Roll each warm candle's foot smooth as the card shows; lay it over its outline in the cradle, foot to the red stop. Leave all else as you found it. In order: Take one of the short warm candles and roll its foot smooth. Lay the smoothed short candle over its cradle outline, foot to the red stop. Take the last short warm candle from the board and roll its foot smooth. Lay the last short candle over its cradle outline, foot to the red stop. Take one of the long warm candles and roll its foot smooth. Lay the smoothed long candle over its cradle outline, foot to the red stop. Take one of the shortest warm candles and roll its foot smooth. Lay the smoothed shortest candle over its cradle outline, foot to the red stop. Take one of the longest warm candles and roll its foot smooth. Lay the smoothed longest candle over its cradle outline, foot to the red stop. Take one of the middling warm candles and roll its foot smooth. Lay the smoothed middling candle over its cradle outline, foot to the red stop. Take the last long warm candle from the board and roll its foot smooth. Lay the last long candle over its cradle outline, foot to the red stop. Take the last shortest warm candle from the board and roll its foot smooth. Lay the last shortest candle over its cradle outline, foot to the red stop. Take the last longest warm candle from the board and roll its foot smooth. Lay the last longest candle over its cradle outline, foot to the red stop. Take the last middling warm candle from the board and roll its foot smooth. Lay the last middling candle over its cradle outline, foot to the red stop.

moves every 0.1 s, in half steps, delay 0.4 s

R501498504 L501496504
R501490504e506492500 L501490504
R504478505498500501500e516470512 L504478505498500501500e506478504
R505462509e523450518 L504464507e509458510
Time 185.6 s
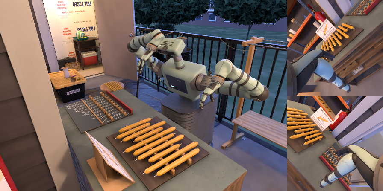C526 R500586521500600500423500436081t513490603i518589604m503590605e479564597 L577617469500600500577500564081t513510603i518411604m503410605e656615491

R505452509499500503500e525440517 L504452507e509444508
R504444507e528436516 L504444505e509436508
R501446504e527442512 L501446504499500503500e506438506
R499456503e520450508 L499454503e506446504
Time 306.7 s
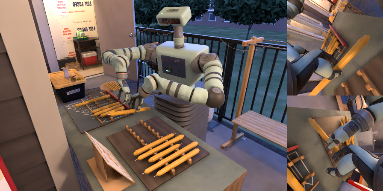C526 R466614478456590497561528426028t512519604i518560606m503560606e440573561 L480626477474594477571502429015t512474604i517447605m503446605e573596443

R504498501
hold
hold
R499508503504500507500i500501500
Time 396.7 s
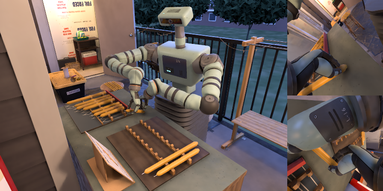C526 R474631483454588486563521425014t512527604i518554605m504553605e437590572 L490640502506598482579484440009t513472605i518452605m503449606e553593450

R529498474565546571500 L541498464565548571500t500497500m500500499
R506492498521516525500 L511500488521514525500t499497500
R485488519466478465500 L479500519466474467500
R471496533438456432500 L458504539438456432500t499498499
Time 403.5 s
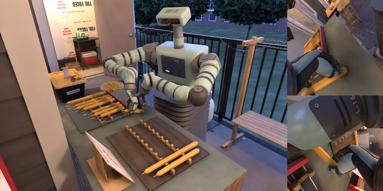C526 R473632483454588487562522425014t513526604i518553605m504552605e438585566 L490639504506598482578484440006t513470604i518451606m503452605e558595448

R504498499507506508500 L507496496507508508500
R506498498516512518500 L514494491516518518500
R509496495522514522500 L517498486522520522500
R508496493525516526500 L514504485525520526500
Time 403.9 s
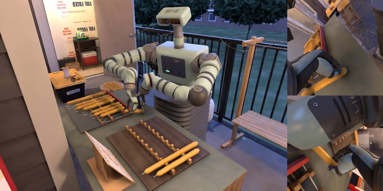C526 R473632483454588487562522425014t513526604i518553605m504552605e438585566 L490639504506598482578484440006t513470604i518451606m503452605e558595448

R506498494525518526500t501519493 L510510486525518526500
R505498496522516522500 L504512486523514524500
R500494506492494494500 L494508500492494494500e485500505
R490490516452468457500 L482502516454468454500e387426507
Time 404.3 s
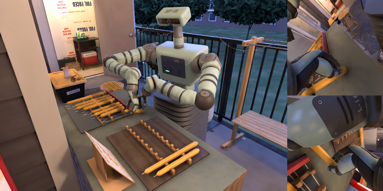C526 R473632483442581503552540424014t513526604i518553605m504552605e444578555 L492639502492600495571503430006t513470604i518451606m503452605e572604445

R476492524432454432500 L467502529432454434500e322380535
R474498525428452427500 L464506531428452429500
R487498511467480471500 L487502511469478470500m500502499
R508496493524520530500 L517492486527518531500m500501500
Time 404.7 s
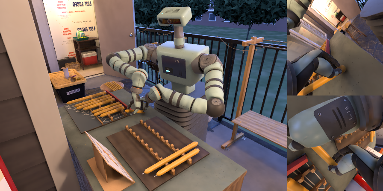C526 R474631482445583498555534424014t512526604i518553605m503553605e441581560 L492641501496600491573497432008t513470604i518451606m503449606e567602447

R530496476560540562500 L538492469561542564500t499497500
R531498473570546572500 L543498463570548572500t499497500
R514494491536526541500 L520500479536526541500
R492488513479488481500 L488500508480486483500
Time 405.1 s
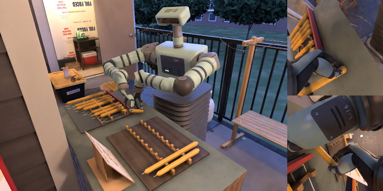C526 R470632485470590469572500430014t513526604i518553605m503552605e436589573 L487641505524592469578463450009t513472605i518451606m503451605e553591450

R474494530441460441500 L465502534443462441500
R469498533428452427500 L458506539430452428500t499498499m501504498
R482496516452470455500 L478504518454468454500
R506496494509508514500 L511494490511506513500t499494498m500501500e536530482
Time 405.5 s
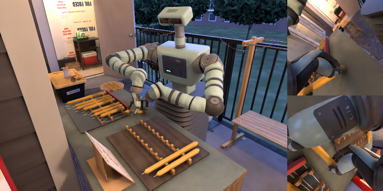C526 R475631481438578508547545424014t512526604i518553605m503553605e442579558 L493641499486599500569509428008t513470605i518451606m503448606e569602446

R528498476553534554500 L535490472556536557500m500500501
R534498470566544569500 L542496461567546571500t499495499
R518496486555538558500 L529500472553536559500
R497492509504504507500 L499500503504502507500m499502499
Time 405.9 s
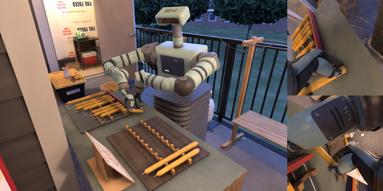C526 R470632486473590466572496431014t513526604i517553605m503552605e435591575 L487641505527590466578459452008t513472605i518451606m504452605e550589452

R482492523454470456500 L473502526456470455500m499503498
R470496531434454431500 L459504536434456431500t499499500m500505498
R474498523434456433500 L467506528436454432500t500498499
R495496504479488481500 L495500504482486483500
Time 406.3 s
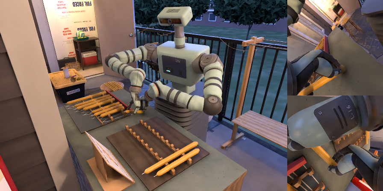C526 R475631481438578508547545424014t512526604i518553605m503553605e444577554 L493641500486599500569509428006t512468604i518451606m504448606e573605446

R517496486536526539500 L524492482536526541500m500499500
R533498472563542566500 L541494466564544568500t500496499e676630441
R528500476566546569500 L539500464569546570500t499496499e681634475
R508494498530522534500 L514500485530520534500m500501500
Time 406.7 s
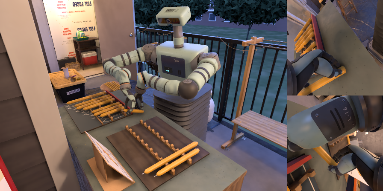C526 R470632485476590464573492432014t513526604i517553605m503552605e435593579 L487641505530589465578456455007t513471605i518451606m503452605e546586454

R488490516476484478500 L485500513476482478500t499499500m500503500
R474494530442460439500 L465502534443462441500
R472498530430452426500 L459506536430452428500t499500500m500504499
R483498514452470455500 L480504517454468456500m500503499
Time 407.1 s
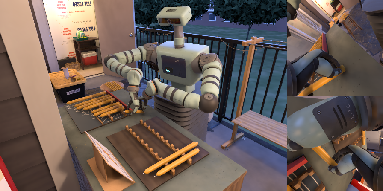C526 R475632481436576512544549425014t512526604i518553605m503553605e446576552 L493641499483599504567514427006t513468604i518451606m503448606e575607446

R506496494509508514500 L512496492511508513500t500495499m500501500
R527498479554536556500 L536492474556536555500t500496499m500499500
R531498473566546569500 L543494463569546570500t500496499m500499500
R518496486554538556500 L527498472553538559500t500497499
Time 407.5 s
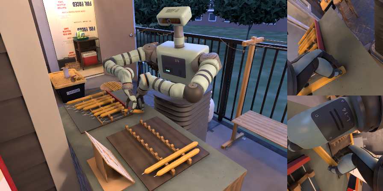C526 R470632485476590463573492432014t513526604i517553605m503552605e435594580 L487641505529589464578457455008t512472605i518451606m503452605e544585455

R498494507504504505500 L499498503504502507500e511514501
R484494522461472458500 L478496528461472458500m500503499
R477498526464474461500 L473490534464474459500m500504499
R489500512484490484500 L490484520486490483500t500499500
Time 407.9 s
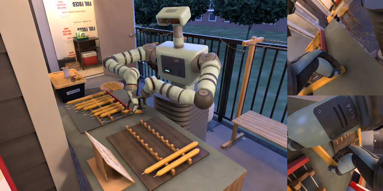C526 R474632482439579507548544424014t512526604i518553605m503552605e446576551 L493641500487599499569509428007t513469604i518451606m503449606e576606445

L511488503t500501501m500501500
L515494493t500502501
R508496498 Lm500499500
hold
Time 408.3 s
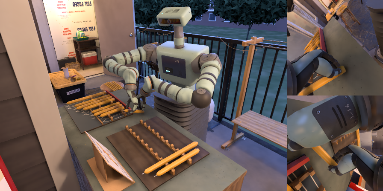C526 R471632485454588487562521425014t512526604i518553605m503552605e438585566 L489639505506598482576483437004t513468604i518451606m503452605e559594447

hold
hold
L511488494t500505500i500496500m500496500
L522478482t500510500i500490500m500490500
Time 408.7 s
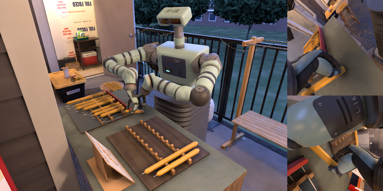C526 R474632483454588487562522425014t512526604i518553605m503553605e438585566 L491639503506598483576485437006t512470605i518451606m503451605e559594447

L531474460499502498500t500510500i500490500m500490500
R503496501 L538472435497504497500
L542480409496506493500
R501494502502500499500 L540490390495508491500
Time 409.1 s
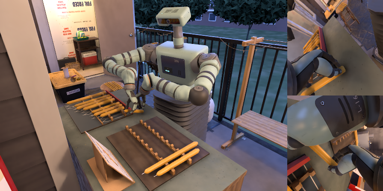C526 R473632484454588487562522425014t512526604i518553605m504553605e438585566 L492638503506598483576484437010t512472605i518449606m503449605e562592446

R496494501504502494500 L540496384494510489500
R491494499508506487500 L541496381494510489500e560492491
R482492497516510478500 L540496382494510489500
R476488497520514472500 L540494382492510490500
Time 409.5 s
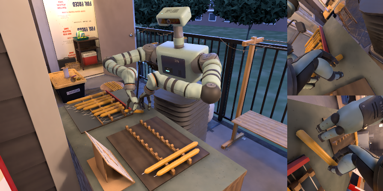C526 R473632483454588487562522425014t512526604i518553605m504553605e438585566 L500633486508598481573481435027t512480605i518441606m503440605e577587440

R472488499523516467500 L539494380492508490500
R466490498523514467500 L539496380494508489500
R444492497520512470500 L540496382495510491500
R423492497517512475500 L540496382493510492500
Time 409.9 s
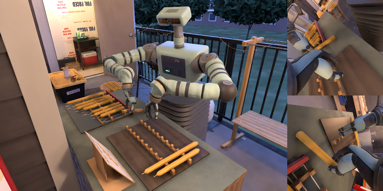C526 R470631483465594498561521424014t512526604i518553605m504552605e438583566 L509633459514596476566473430027t512480605i518441606m503440605e589584439

R409496498513510483500 L538494385492510490500
R405498499509506489500 L536494392492510490500
R427500503506504492500 L529496415493506492500
R459502503 L520496445494504494500
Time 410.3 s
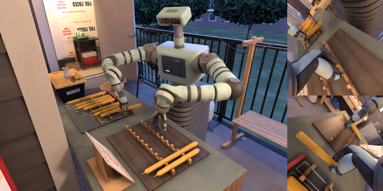C526 R458630483491598519557520420014t512526604i518553605m504552605e439582564 L519632428519594471558466426027t512480605i518441606m503440605e593582438

R482500502 L510496474
R497498503501500502500
hold
hold
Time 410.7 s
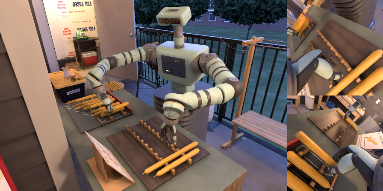C526 R443630482499597524556520420014t512526604i518553605m504552605e440583561 L525632410522592468552461424027t512480605i518441606m503440605e589582438

hold
hold
R503496501 L501496502
R504496501 L503496501
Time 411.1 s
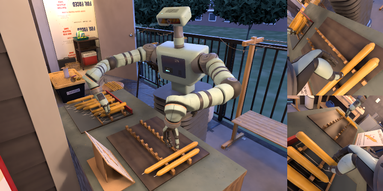C526 R442630482499597524556521420014t512526604i518553605m504552605e440583561 L526632408523591466551459424027t512480605i518441606m503440605e589582438

L503496501
hold
hold
R501506504 L504508499
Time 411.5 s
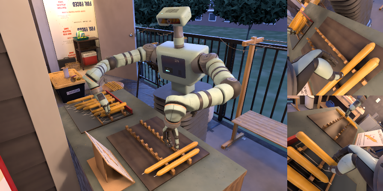C526 R442630482498597524556521420014t512526604i518553605m504552605e441583560 L526632407523591466551459424027t512480605i518441606m503440605e589582438

R501516504499500503500 L507520496
R501528502497500505500 L510526492
R503534501496502506500 L510528491
R503528503 L506520494
R501520504 L506512498
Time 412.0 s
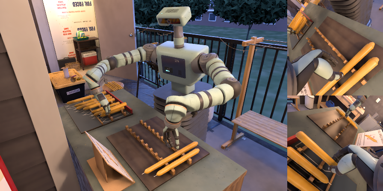C526 R442632482498597524556521420014t512526604i518553605m504552605e441584561 L527633407523591466551459425027t512480605i518441606m503440605e589583438

R501512504 L503504501
R501506504
R501502502
hold
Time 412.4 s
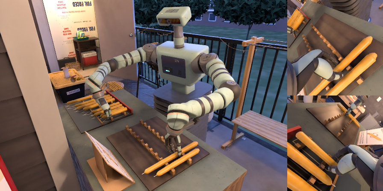C526 R442639482495597522554521419014t512526604i518553605m504552605e441588562 L528639404523591466551459424027t512480605i518441606m503440605e589586439

hold
Rt502515496i500492498m500494498 Lt500495500i500504500m500503500
R501496502t501505499i500497499m500498499 L501496504t500493500i500506500m500505500
R501494502t500499500i500501500m500501500 Li500506500
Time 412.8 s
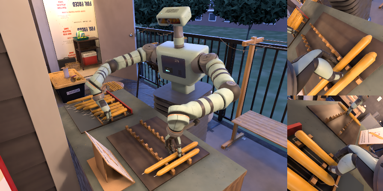C526 R442641482495597522554521419014t512526604i518553605m504552605e441589562 L528640404523591466551459424027t512480605i518441606m503440605e589586439

Rm500502500 Lt500495500i500506500m500505500
R501492502t500499500i500502500m500502500 L501496504t500500499i500501500m500505500
R503488501t500498500i500502500m500503500 L504496505t501495499i500504499m500501500
R503482501t500496500i500505500m500505500 Lt501487496i499508497m500502498
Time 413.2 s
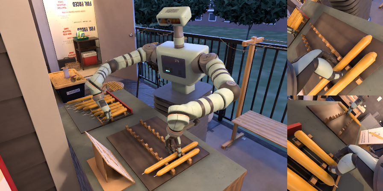C526 R442640482495597522554521419016t512525605i518553605m503553605e441589561 L528640404523591466551459425019t512476605i518445606m503444605e589586439

R502476499t500496500 L501496504t502479493i499513495m500504497
R501474497t501497500 L501490504t502478492i499514495m501506497
R503474497 L501480504
R506472498499498503500 L497466505
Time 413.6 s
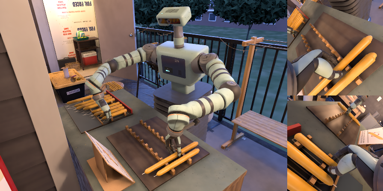C526 R442639481495597522554521419021t512522605i518556605m503556605e441588561 L529640405523591466551459425017t513476605i518446606m503446606e590586439

R509468501497498505500 L494458513501500502500m500506498
R516464505494496508500 L483460533502498508500
R528460508492492513500 L467466555502498514500
R533456510491490518500 L450474579504496520500
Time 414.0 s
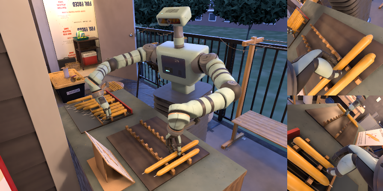C526 R442634480495597522554521419027t513519605i518559605m503559605e441585560 L529637405523591466551459424015t512474604i518447605m504446605e590584439

R535454510489490518500 L439482598505494523500
R534456508489488518500 L435486603506494525500
R533458506490488520500 L433486604507496527500
R535462503488488523500 L431486606507496527500
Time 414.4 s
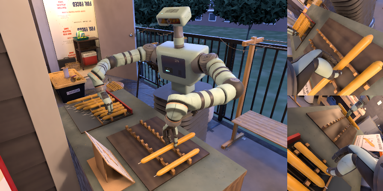C526 R447626480486598517556522420028t513519605i518559605m503559605e439580564 L523630413516593468555464425015t512474604i518447605m504446605e593582438

R534464502488488521500 L431488606507496527500e475518502
R528470497491490518500 L433486606507494527500
R525478492492492515500 L435486603506494525500
R526490489 L437490598505496523500
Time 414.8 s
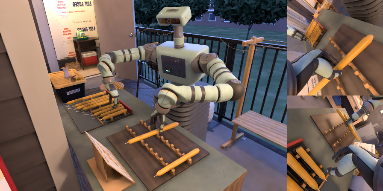C526 R454617481469595507559525423028t513519605i518559605m503559605e438575566 L507627436499596472564479426015t512474604i518447605m504446605e592586439

R525502488499498503500 L441496591504498520500
R526508489 L448500580503498516500t504480493i499514495
R529510493 L454504572502498514500
R530508495 L459506568502498512500
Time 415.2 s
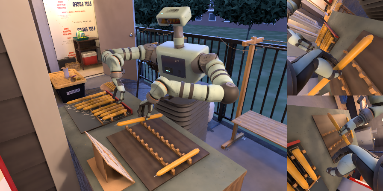C526 R459612479457590497561527426028t513519605i518559605m503559605e439572564 L492625458483595475569494428015t512474604i518447605m504446605e584590440

R527508493 L462504563503500510500
R522506495 L471502547502500506500
R514504498 L483500531501500504500
R508500499 L493498517
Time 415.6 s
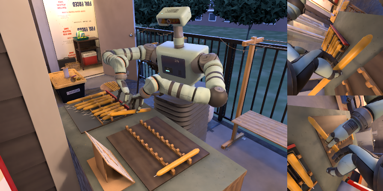C526 R466614476456590497562528426028t513519605i518559605m503559605e441573560 L479626477472593477571504430015t513474604i518447605m504446605e573595442

hold
hold
hold
hold
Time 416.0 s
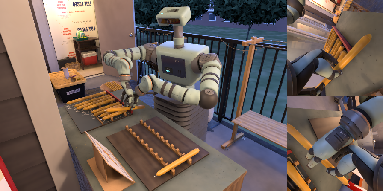C526 R469616475456590497562528426028t513519605i518559605m503559605e442573558 L474627484469593478571507430015t513474604i518447605m504446605e568597445

hold
hold
L503496501
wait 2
R499508503504502507500t500499500i500501500m500501500
R496520501510504511500
R494522500509502510500
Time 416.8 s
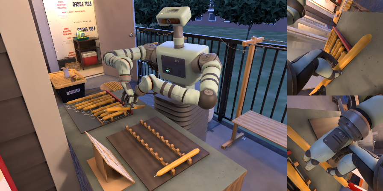C526 R469616475457590497562527426028t513519605i518559605m503559605e442573558 L474627484469593478571507430015t513474604i518447605m504446605e568597445

R491520499506502506500
R492516502
R497508503
R499502503
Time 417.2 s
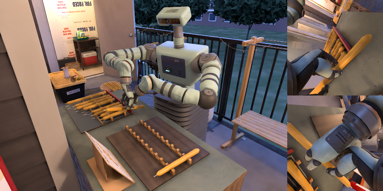C526 R468620475451587503558536427029t513518604i518560605m503560605e443573555 L475627484469593478571507430015t513474604i518447605m504446605e568597445

hold
L503498501
hold
Rt500503500i500498500m500497500
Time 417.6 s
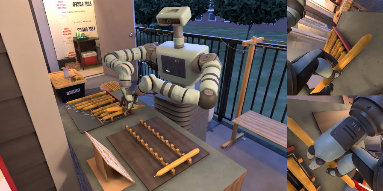C526 R467622475450587504558537427029t513518604i518560605m503560605e443575555 L474627484469593478571507430015t513474604i518447605m504446605e568597445

Rt500505500i500493500m500495500 L501496502
R503494501t500505500i500490500m500495500
Rt500505500i500496500m500495500
R501496502t500504500i500495500m500495500
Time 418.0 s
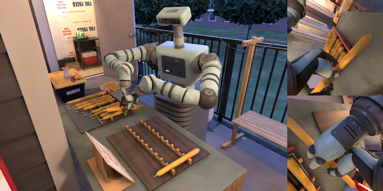C526 R467622475450587504558537427028t513519605i518560605m503560605e443575555 L475627484469593478571507430015t513474604i518447605m504446605e568597445

Rt500503499i499498499m500499499
Rt501510497i499492498m500498498
Rt502517494i499488496m500496498
Rt502519493i499487495m500494498
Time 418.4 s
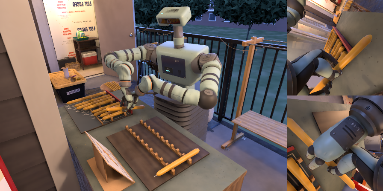C526 R467622475450587504558537427018t513524605i518554605m503554606e443575555 L475627484469593478571507430015t513474604i518447605m504446605e568597445

Ri499486495m500493498
hold
Ri500486495
Rt501518494
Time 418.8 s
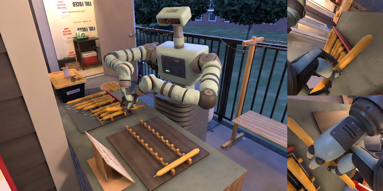C526 R467622475450587504558537427015t513526604i517553605m503553605e443575555 L474627484469593478571507430015t512474604i518447605m504446605e568597445

Rt501514496i500490497m501496499
Rt500505499i499497499m500499500
Rt500499500i499500500m500501500
Rt500499500i499501500
Rt500498500i500502500m500502500
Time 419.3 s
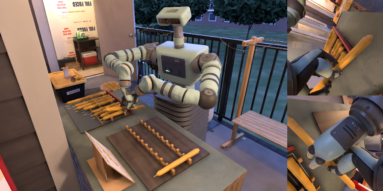C526 R467622475450587504558537427014t513525604i518552605m503552605e443575555 L474627484469593478571507430015t512474604i518447605m504446605e568597445

Rt500498500i500502500m500503500
Rt500496500i500505500m500505500
hold
Ri501503500m500503500
